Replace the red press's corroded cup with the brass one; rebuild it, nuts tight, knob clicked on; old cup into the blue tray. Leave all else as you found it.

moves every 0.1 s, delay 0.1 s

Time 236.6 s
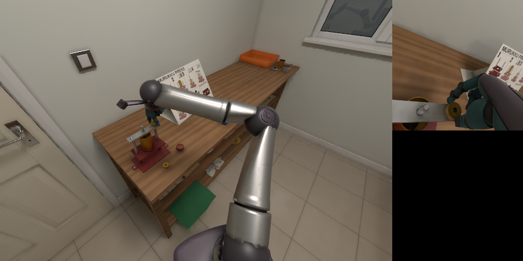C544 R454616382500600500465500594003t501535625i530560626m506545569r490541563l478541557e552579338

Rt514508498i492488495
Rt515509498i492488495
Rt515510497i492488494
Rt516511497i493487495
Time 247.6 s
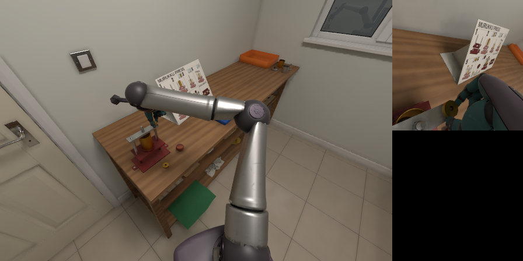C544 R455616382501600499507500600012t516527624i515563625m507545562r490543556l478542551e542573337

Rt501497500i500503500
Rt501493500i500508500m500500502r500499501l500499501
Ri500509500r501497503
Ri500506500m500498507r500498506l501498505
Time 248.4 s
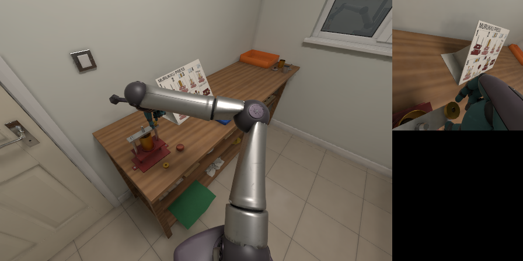C544 R455616382501600500507500600023t515520625i515573625m506543573r490540563l478539558e542573336

Rr500500502
Rr500500502
Rr500500502
Rt500499500i500501500r500500502
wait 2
R500490497502500501500
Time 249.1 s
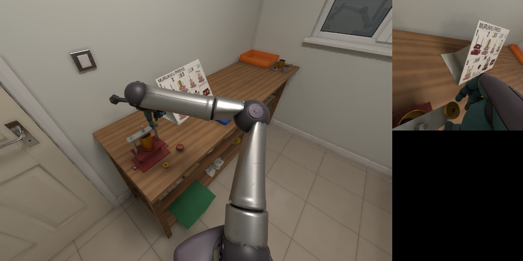C544 R455616382501600500507500600025t515519624i515574625m506543574r490540566l478539559e542573336

R500480494504500503500
R505477484508501506500e515488489
R512484471512501509500e529488484
R519500460515502511500e539489481
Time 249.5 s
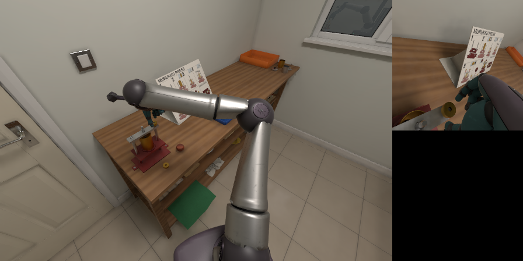C544 R456610378495600508508493599025t515519624i515575625m506543574r490540566l478539559e547569333

R522514454517502512500e541492481
R521530456513502510500e532497487
R519542460e520502494
R515551468502502502500e507506502
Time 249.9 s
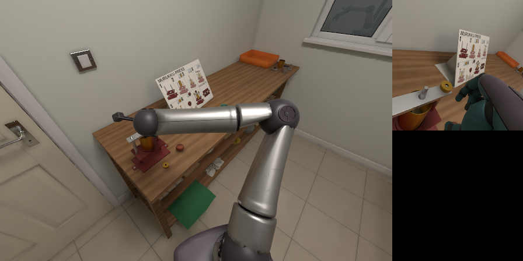C544 R462620363483596524512477597025t515519624i515575625m506543574r490540566l478539559e558567328

R512556474499502500500e498509508
R508558482494502497500e490513514
R505557487489502493500e484516518
R503551493485502491500e482518520
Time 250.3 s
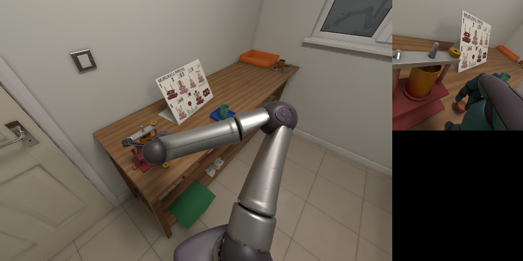C544 R465638357486597520513482598025t515519624i515575625m506543574r490540566l478539559e556571332

R501544496485501490500e482517518
R501532499487501492500e485514514
R500521499491501494500e489511510
R500513500494501496500
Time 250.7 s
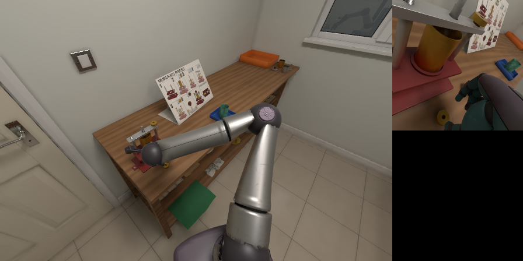C544 R465651356496600504514496599025t515519624i515575625m506543574r490540566l478539559e551576337

R500510500496500496500
R501507500497500497500
hold
hold
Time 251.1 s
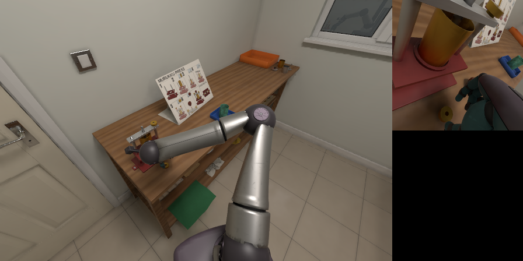C544 R465654356500600500514500599025t515519624i515575625m506543574r490540566l478539559e549578338

hold
R500508499
R500516499500500501500
R500521499
R500518499e497511507
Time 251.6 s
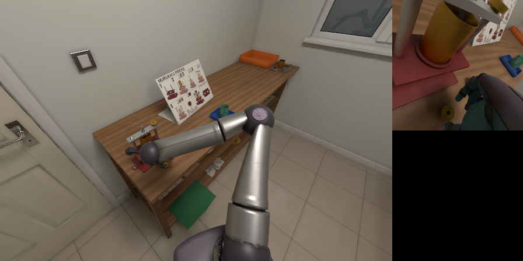C544 R465658356500600500514500599025t515519624i515575625m506543574r490540566l478539559e548579340

R501512499
hold
hold
hold
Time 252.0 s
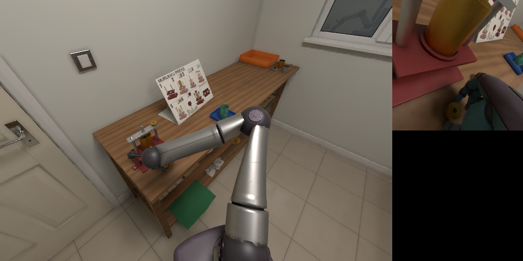C544 R465661356500600500514500599025t515519624i515575625m506543574r490540566l478539559e547581341

hold
Rt500506500i500496500
hold
R500499499i500496500
Rt500504500i500496500
